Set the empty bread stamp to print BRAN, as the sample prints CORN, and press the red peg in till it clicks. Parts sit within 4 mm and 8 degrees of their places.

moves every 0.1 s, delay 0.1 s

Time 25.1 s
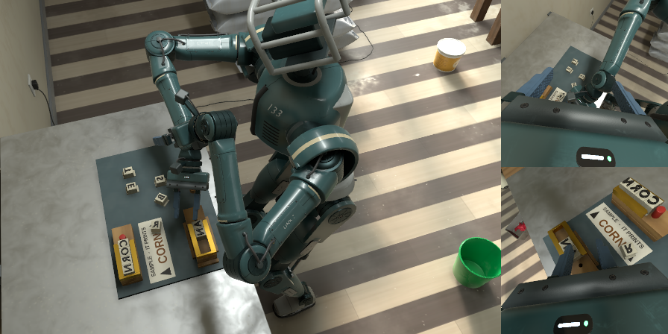C551 R451778433483565426403500523042e434720541 L454715458447567552577514562110e497730376

R491502501500518500500e500513491
R492501502501518500500e501510489
R492501502501519500500e502508485
R492502501501519500500
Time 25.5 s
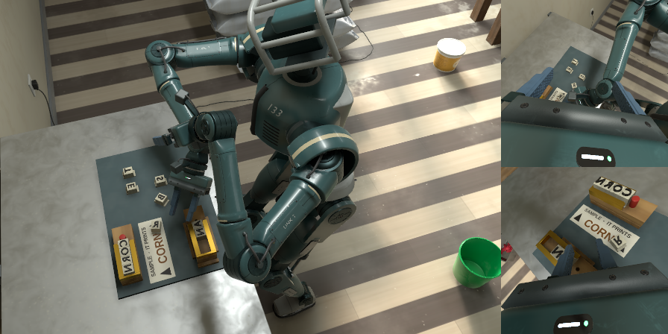C551 R448778434463566434413500549042e434724536 L454716458447567552577514562110e497730376

R491502501501519500500
R491502501501518500500
R492502502500518500500
R492502502500519500500
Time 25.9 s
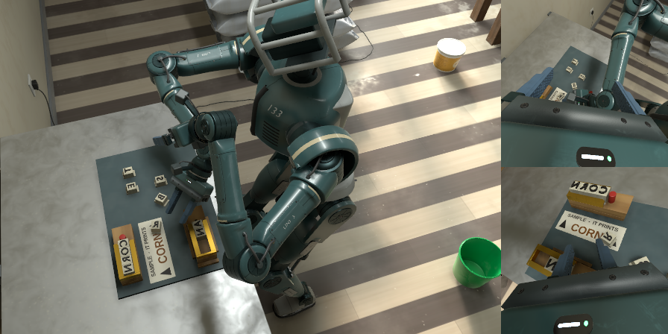C551 R444779435448566446428500569042e436728528 L454715458447567552577514562110e497730376

R492502501501519500500e506502479
R491503501501518500500
R491503502500518500500
R491503502500519500500
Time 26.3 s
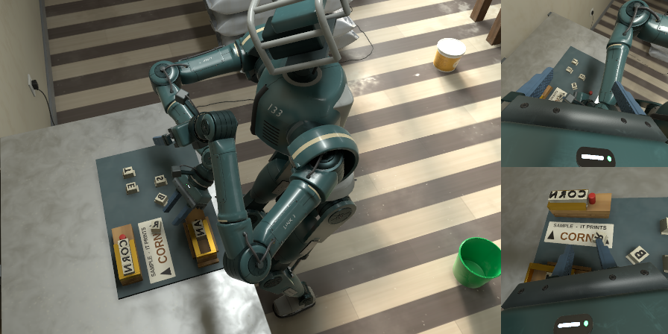C551 R440780436434567465453500588042e439730520 L454715458446567552577514562110e497730376

R491502501501519500500
R491503501501518499500
R489503502500518499500e508495482
R488503503500518500500e508490482
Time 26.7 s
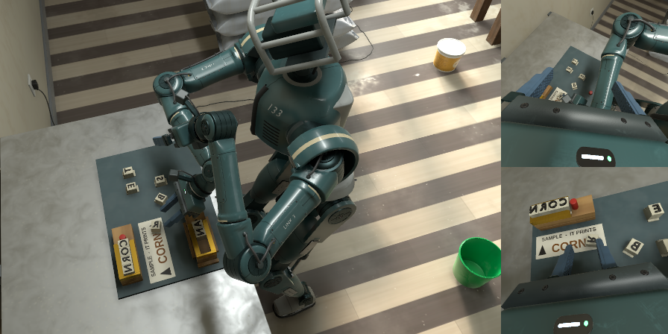C551 R436782437428568485480500598042e442731512 L454716458447567552577514562110e497730376

R489502502500517500500
R490503502500514500500
R489504502500510500500
R491503502500506500500
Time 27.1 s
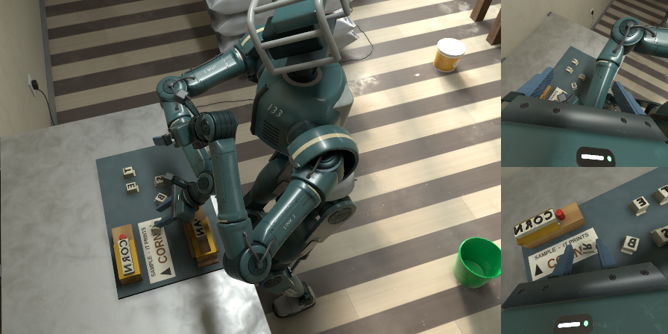C551 R432783438427568499498500600042e445732507 L454715458447567552577514562110e497730376

hold
hold
hold
hold
hold
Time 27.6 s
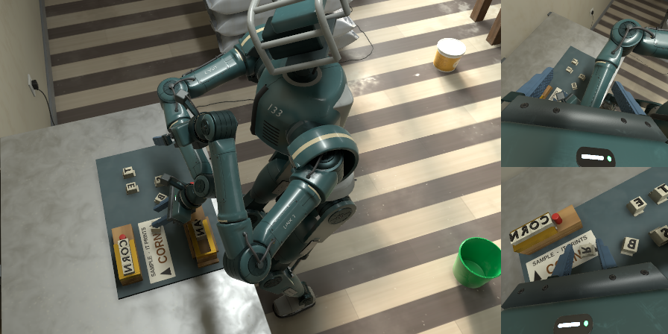C551 R431783438427568500500500600042e445732507 L454715458447567552577514562110e497730376

R497507499
R494515499
R495518500
R496516500
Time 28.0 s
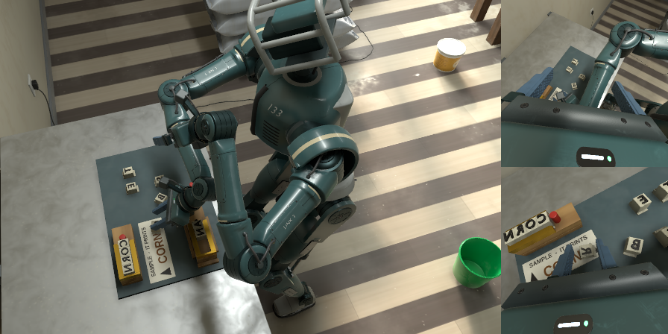C551 R429789438427568500500500600042e445734507 L454715458447567552577514562110e497730376

R497512499
R498508500
R500504500
hold
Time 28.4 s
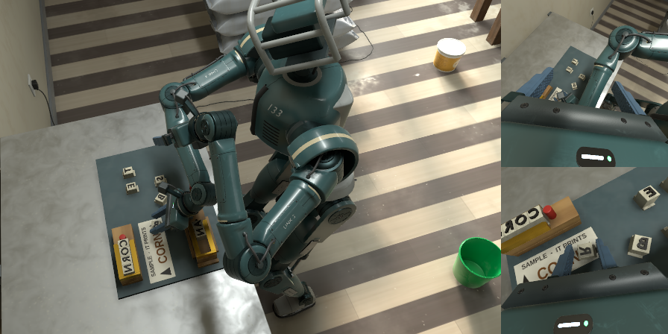C551 R428792438427568500500500600042e446736507 L454715458447567552577514562110e497730376

hold
R500500500500500500460
R500500500500500500460
R500500500500500500461
hold
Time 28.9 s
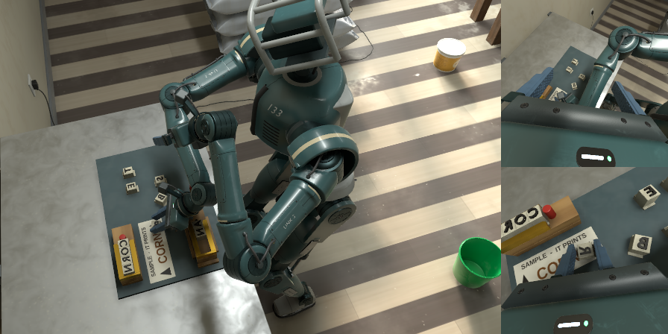C551 R428792438427568500500500600027e446736506 L454715458447567552577514562110e497730376

hold
hold
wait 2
R501493500500499500500
R501487500500498500500
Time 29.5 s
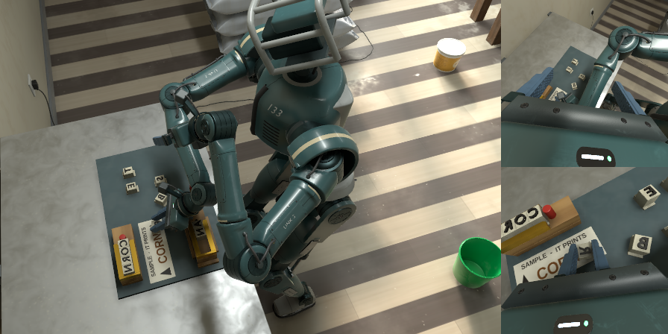C551 R428791438427568499499500600027e446736507 L454715458447567552577514562110e497730376

R503485500500492500500
R506486501500486500500
R508487501500483499500
R509490501500482499500
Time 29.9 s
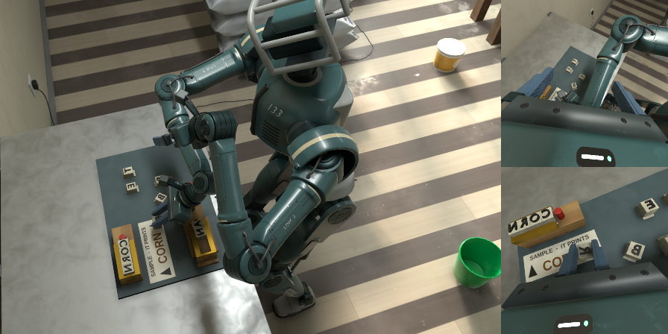C551 R431784438429568483477500597027e442731513 L454715458447567552577514562110e497730376

R509492501500482500500
R509494501500482500500
R510495501500482500500
R510496501500481500500
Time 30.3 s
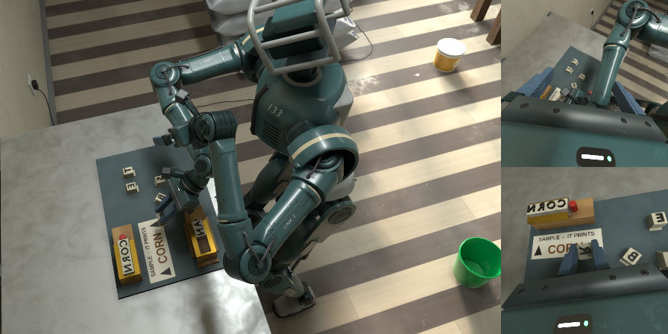C551 R435782438436568464451500587027e438727521 L454715458447567552577514562110e497730376

R509496501500481500500
R509497501500482500500e494490520
R509497501500482500500
R509497501500482500500
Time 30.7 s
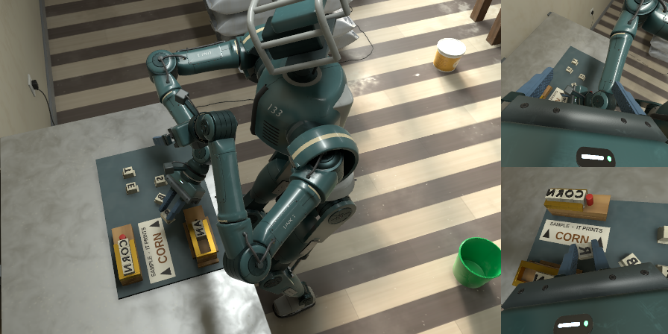C551 R439780438446568450431500573027e435723530 L454715458447567552577514562110e497730376

R509498501500482499500
R509498501500482500500
R509498501500482500500
R509498501500481500500e499490516
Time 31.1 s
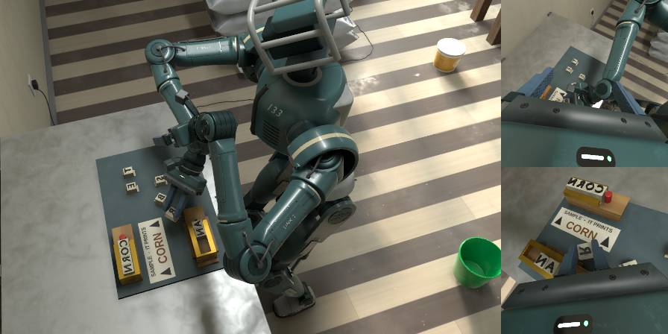C551 R443779439462568437414500551027e434721539 L454715458447567552577514562110e497730376

R509498501500481500500e499487516
R509498501500482499500e500487513
R509499501500482499500e501487509
R510499501500482500500e501484507
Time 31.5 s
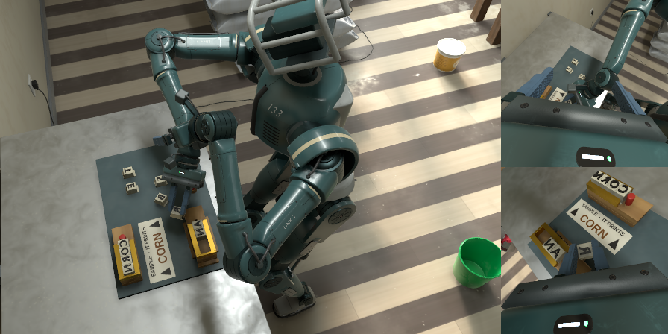C551 R447778439484568428402500521027e434716544 L454715458447567552577514562110e497730376

R510499501500482500500e502481503
R511500501500482500500e504475497
R512501502500481500500
R512501502500482500500
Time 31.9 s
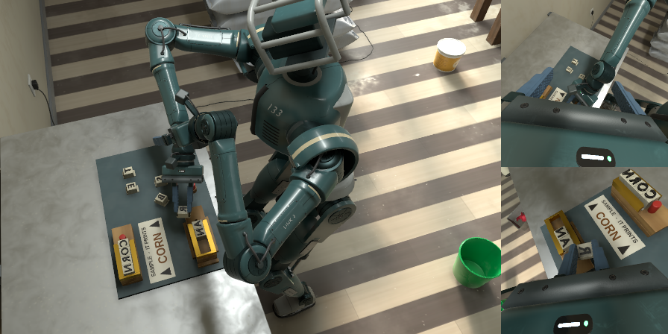C551 R452779439502568427400499497027e436705543 L454716458447567552577514562110e497730376

R512501501500483500500
R511501501500485500500
R511502502500489500500
R511502502500492500500
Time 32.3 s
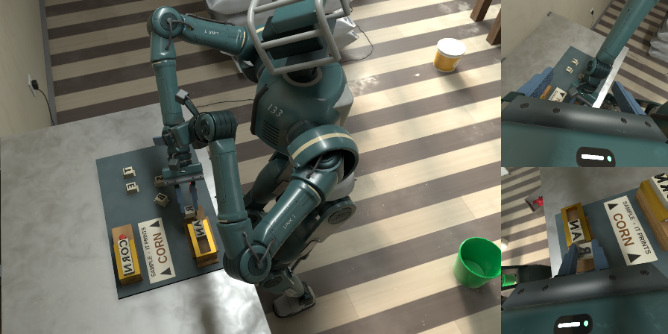C551 R457779440518568429403499475027e443689532 L454715457446567552577514562110e497730376

R507501501
hold
R501501500501499500500
hold
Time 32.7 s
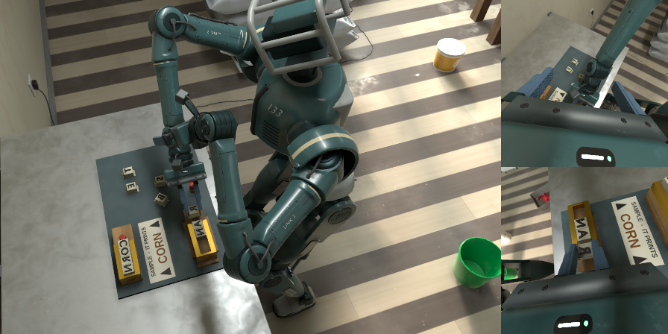C551 R459780440521568430404499471027e444687529 L454715458447567552577514562110e497730376

R500500500500500500500
hold
hold
hold
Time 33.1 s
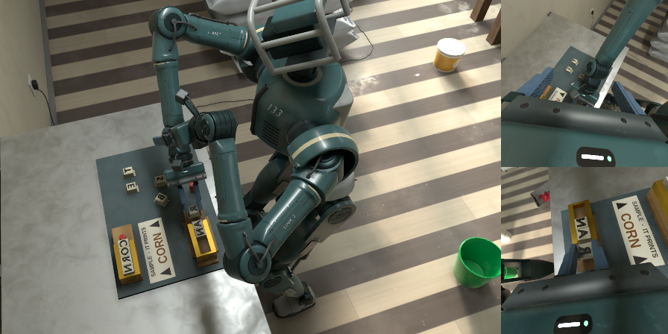C551 R459780440521568430404499471027e444687529 L454715458447567552577514562110e497730376

R501505499
R501510498
R501510497
R502508496
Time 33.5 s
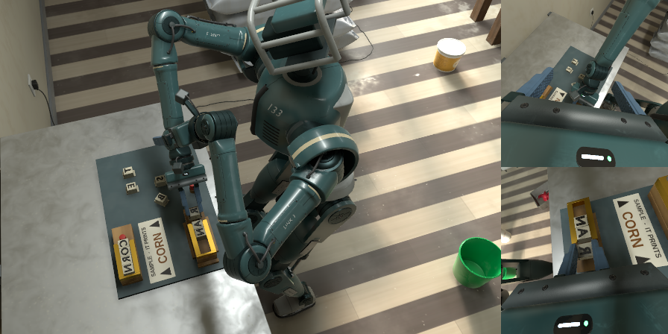C551 R459783439521568430404499471027e442692529 L453715458447567552577514562110e497730376

R502504494
R502501492
R504500490
R505501488
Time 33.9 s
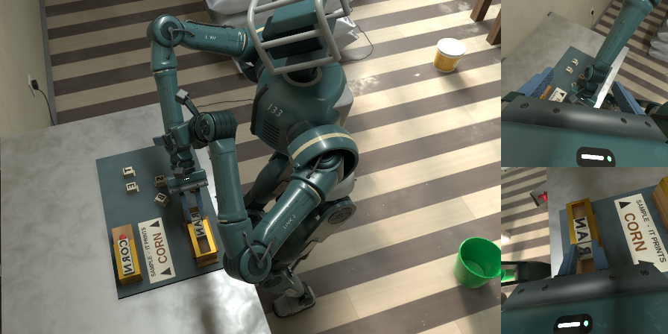C551 R460784436521568430404499471027e442693526 L454715458447567552577514562110e497730376

R505500486
R504500486
R503501491
hold
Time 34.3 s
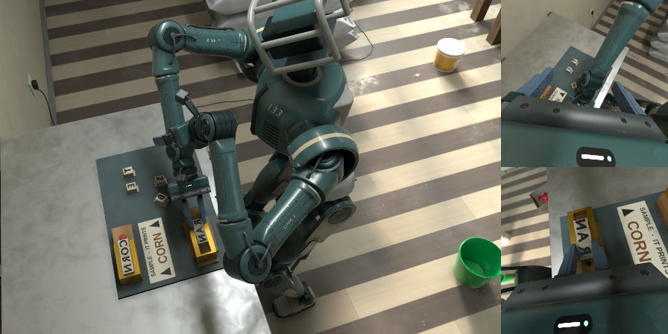C551 R462784430521568430404499471027e443694522 L454715458446567552577514562110e497730376

R500500500
hold
R500501500500500500510
hold
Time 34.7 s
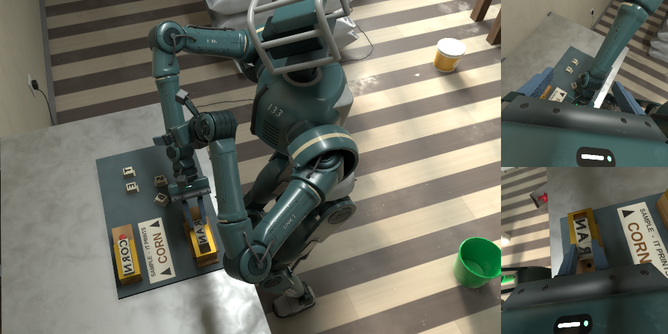C551 R462784430521568429404499471027e443694522 L454715458447567552577514562110e497730376

hold
hold
hold
R500500500
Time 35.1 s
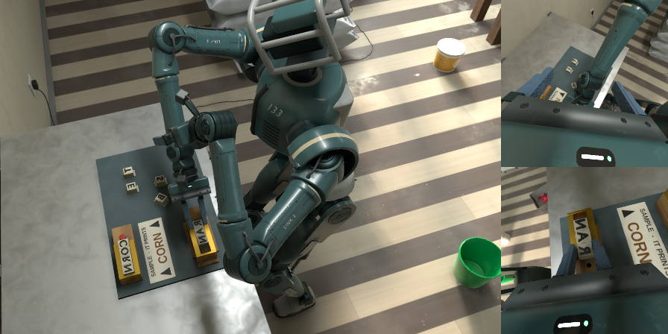C551 R462784430521568430404499471037e443695522 L454715458447567552577514562110e497730376

R500498500
R498493503
R494489507500502500500
R485490515499509500500
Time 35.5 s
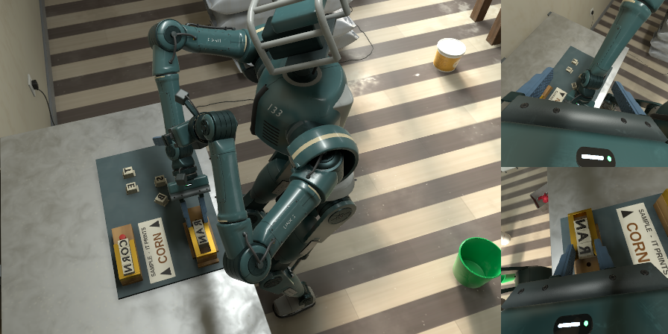C551 R461782432520568429404499472037e444691523 L454715458447567552577514562110e497730376

R478493524498515499505
R475498528498517499500e476554567
R476500524499518500500
R478502520499519500500
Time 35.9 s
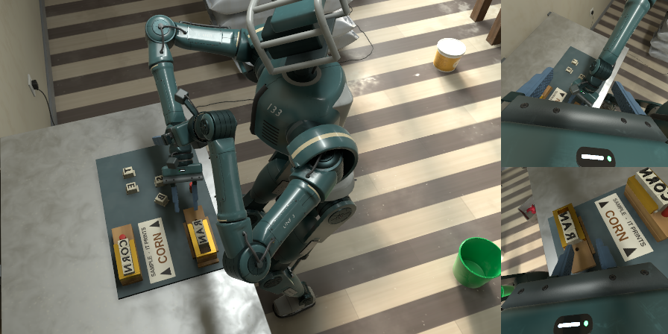C551 R449780444500566425400500500042e434711550 L454715458446567552577514562110e497730376

R478503520498520500500
R478504521498520500500e503532529 Le500499500
R478504522498519500500e505524524
R479504521498518501500e505519522
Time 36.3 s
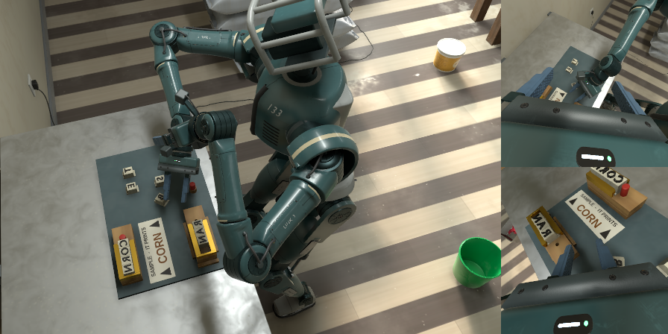C551 R441781453480564426404500526042e435726563 L454715458447567552577514562110e497730376

R478504521498516501500
R480504520499512500500
R483504518500508500500
R490503510500504500500
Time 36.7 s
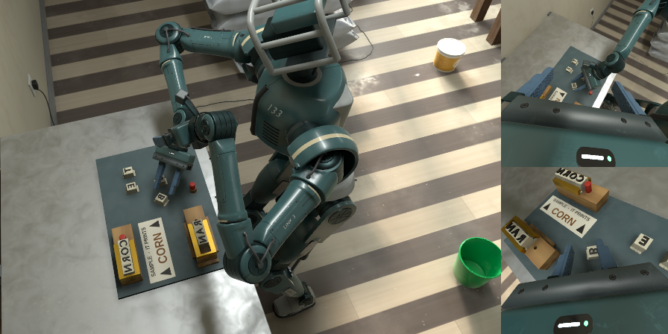C551 R432783462465563430410500544042e438731572 L454715458447567552577514562110e497730376

R497501503
hold
hold
hold
R498507497500500501500
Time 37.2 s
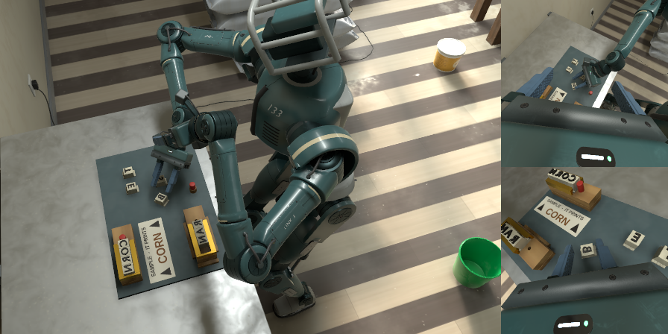C551 R431783463465563430411500545042e438731572 L454715458447567552577514562110e497730376

R496514494
R497517493e499511492
R498515495e499507493
R499512497
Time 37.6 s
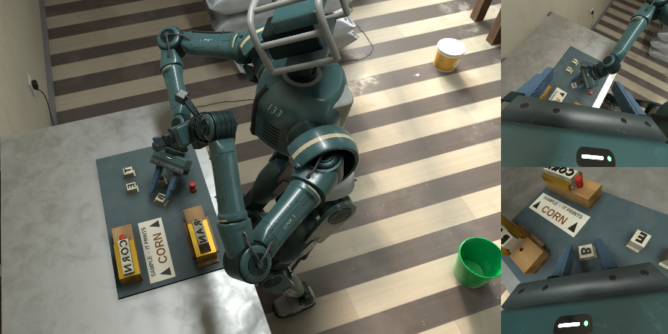C551 R430790460464562430411499546042e438735569 L454715458446567552577514562110e497730376

R499508498
hold
hold
R500500500500500500460
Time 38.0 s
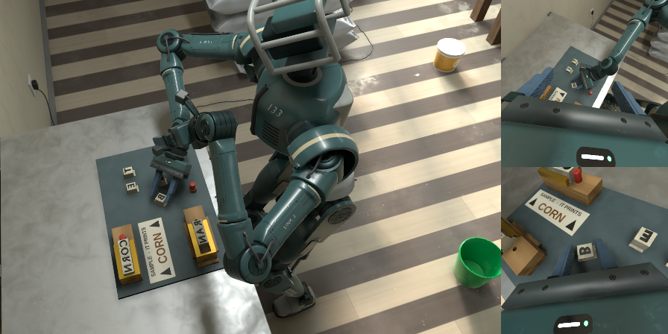C551 R429792460464562430411499545041e438737569 L454715458447567552577514562110e497730376

R500500500500500500460
R500500500500500500462
hold
hold
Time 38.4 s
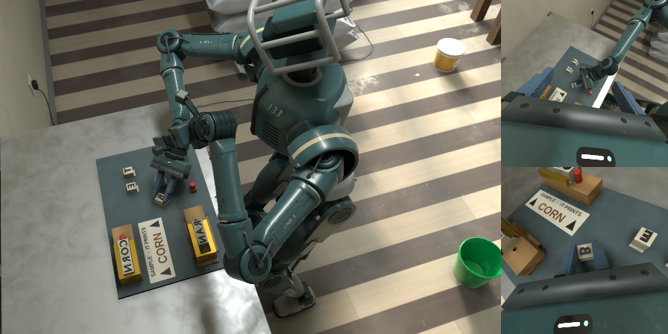C551 R429792460464562430411499545027e438737569 L454715458447567552577514562110e497730376

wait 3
R501493500
R503485499500498500500
R510478494500491500500
R517476488500485500500
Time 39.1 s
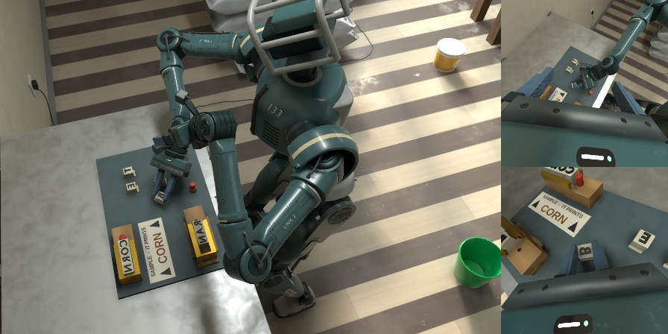C551 R431788459466562429410499543027e437732569 L454715458447567552577514562110e497730376

R521480485500482500500
R522487485500481500500e496470487 Le500500500
R522491486500481500500e496466484
R521493486500481500500e498464478
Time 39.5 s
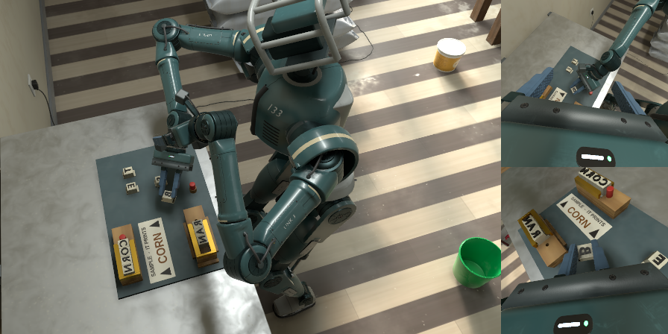C551 R441779452489562422401499513027e436719563 L454715458447567552577514562110e497730376

R521495486500481500500e500461471
R522497486500481500500e503457464
R523499485500482500500
R523501485501484500500
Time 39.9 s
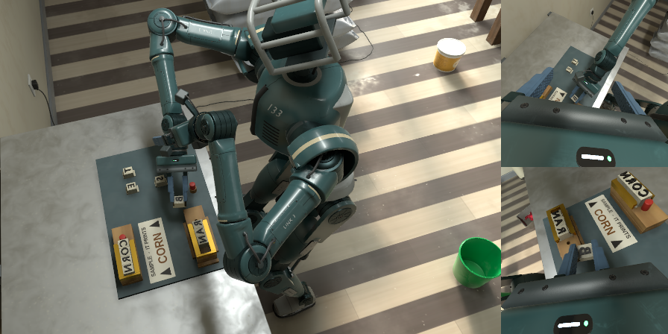C551 R450778446509562422401499487027e437701548 L454715458447567552577514562110e497730376

R521502486501488500500
R518503488500492500500
R511503494500496500500
R504501498
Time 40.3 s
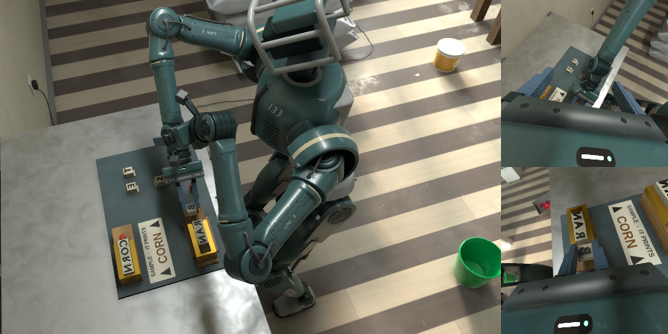C551 R459779440522563425404499471027e439695537 L454715458447567552577514562110e497730376

hold
hold
hold
R501504499
R501508498
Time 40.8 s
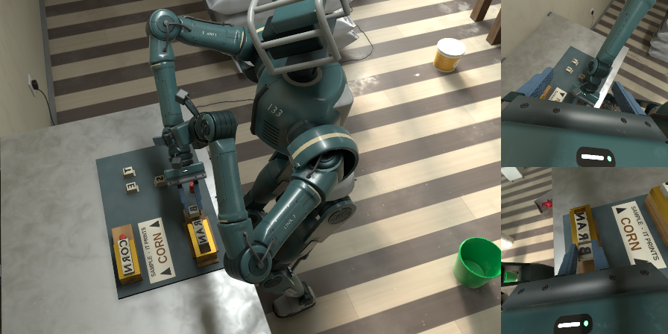C551 R459779440522563425404499471027e439696536 L454715458447567552577514562110e497730376

R501509498
R501507498
R502504496
R502502494
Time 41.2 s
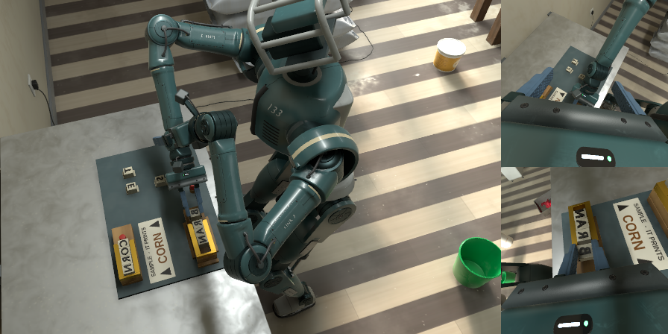C551 R459783439522563425404499471027e437701536 L454715458447567552577514562110e497730376

R502501493
R503501491
R504500489
R504500488
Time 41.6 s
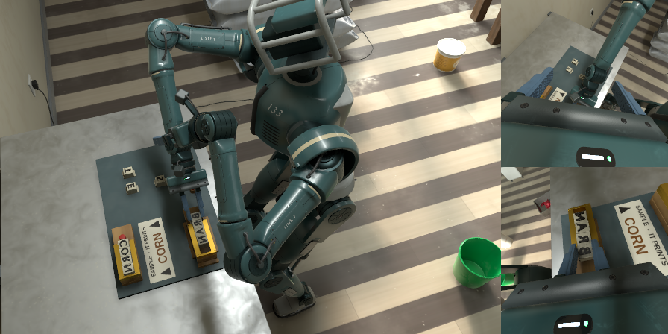C551 R460783435522563425404499471027e438702532 L454715458447567552577514562110e497730376

R504499488
R503499490
R502499494
hold
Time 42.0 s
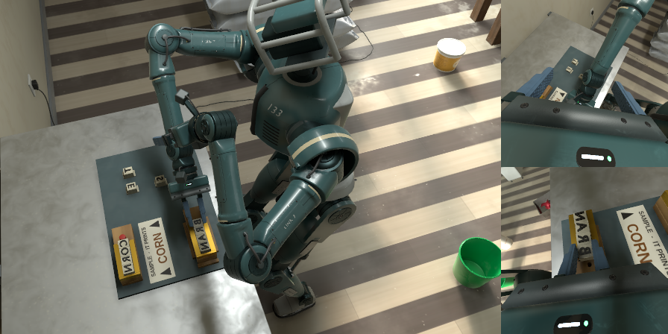C551 R462783430522563425404499471027e438702529 L454715458447567552577514562110e497730376

hold
R500499500499500500510
hold
hold
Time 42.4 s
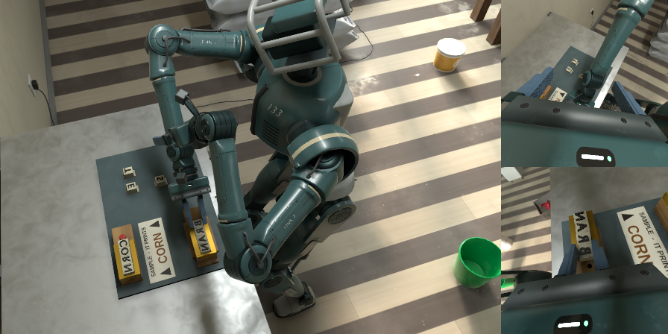C551 R462783430522562425404499471035e438703529 L454715458447567552577514562110e497730376

hold
R500500500
R499496502
R498491506
R496489520501503500500
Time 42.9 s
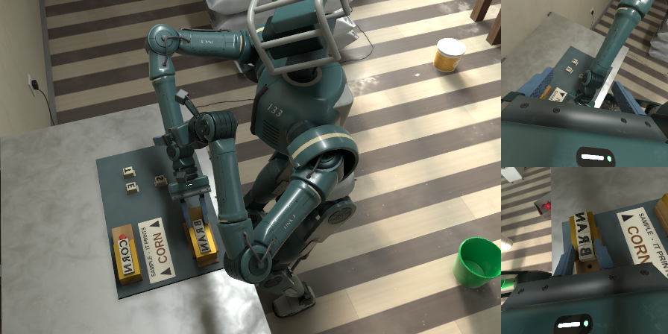C551 R462782431522562425404499471037e438701530 L454715458447567552577514562110e497730376

R495490534501506499495
R493495542500510499500
R492500545500512500500e493543570
R491503547500513500500e503538566
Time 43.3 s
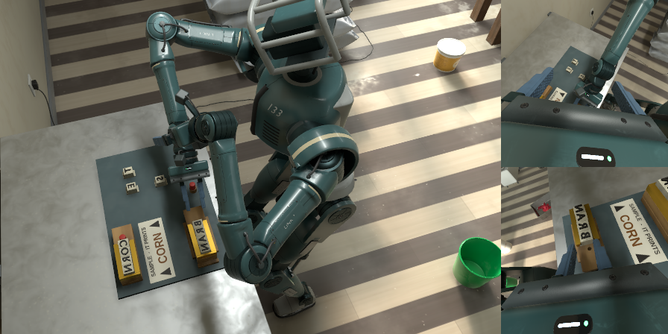C551 R459779446513563423402500483032e435711556 L454715458447567552577514562110e497730376

R492504545500513500500e510530559
R493505541500511500500e514522550
R494505537500509500500e516513542
R495503530500506500500e515504534
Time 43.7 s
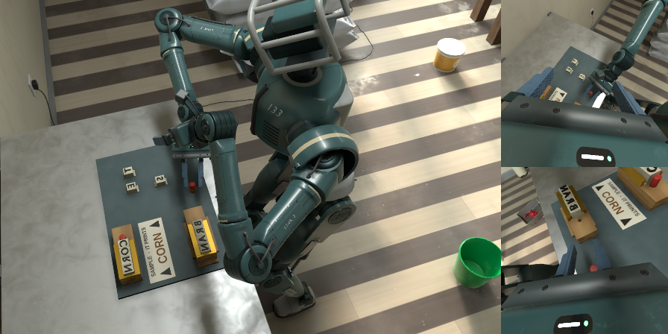C551 R455781468498563422400499502032e441721579 L454715458447567552577514562110e497730376

R496502522500504500500e512500524
R498502511e506499511
Re501498503
hold
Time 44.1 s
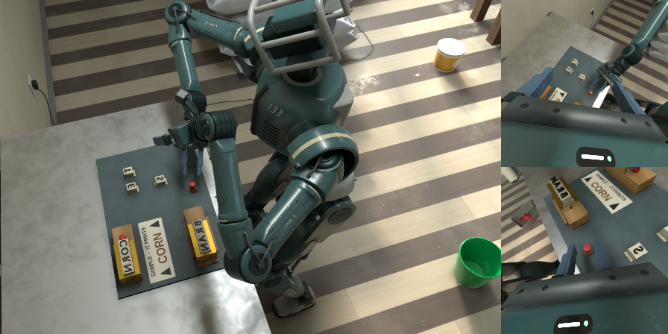C551 R454781474495563422400499506032e444721586 L454715458447567552577514562110e497730376

hold
hold
R499508497
R499516493
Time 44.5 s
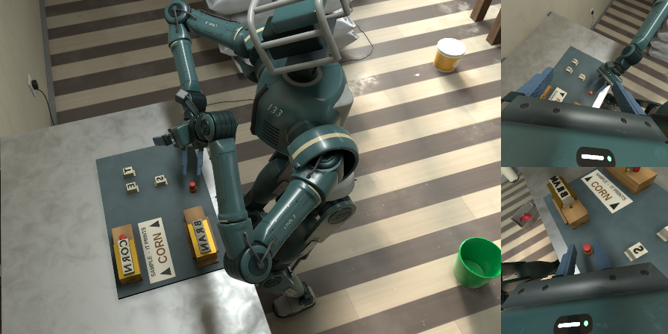C551 R454783473495563422400499506032e444722585 L454715458447567552577514562110e497730376

R499518493e498523494
R499516494e500524497
R500512496
R500508498
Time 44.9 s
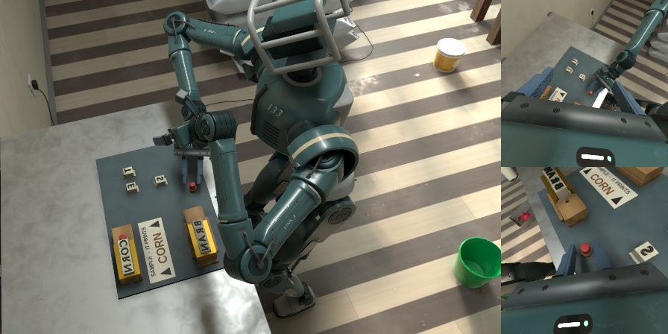C551 R454790471495563422400499506032e443731583 L454716458447567552577514562110e497730376

hold
hold
R500500500
R500500500500500500468
hold
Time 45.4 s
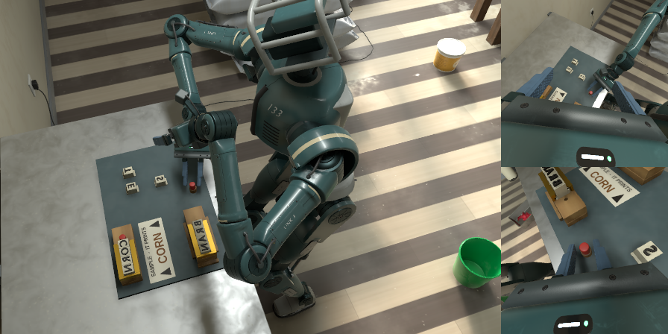C551 R454791470495563422400499506032e443732583 L454715458447567552577514562110e497730376

hold
hold
hold
hold
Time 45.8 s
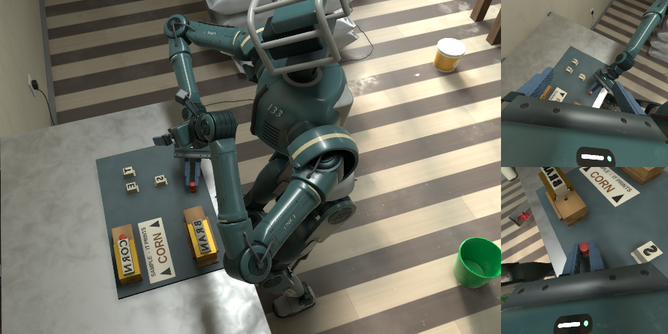C551 R454791470495563422400499506016e443732583 L454715458447567552577514562110e497730376

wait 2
R500495500
R500488498500499500500
R501480491500495500500
R503476482500491500500
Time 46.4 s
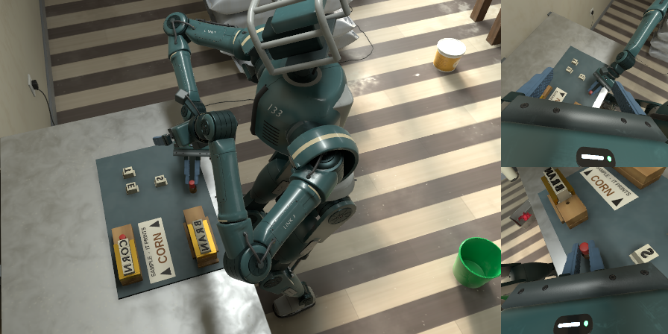C551 R454784468499563422400499501016e442727581 L454715458447567552577514562110e497730376

R503482474500487500500
R504491469500484500500e487448447
R504496467500484500500
R502497469500487500500
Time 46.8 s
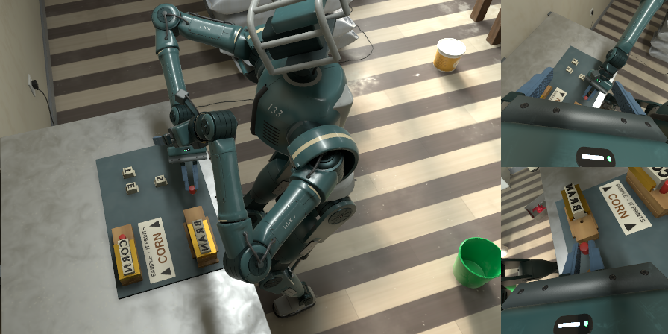C551 R456780456515562423402499480016e437705559 L453716458447567552577514562110e497730376

R501498474500491500500
R502498480500494500500
R502499489
hold
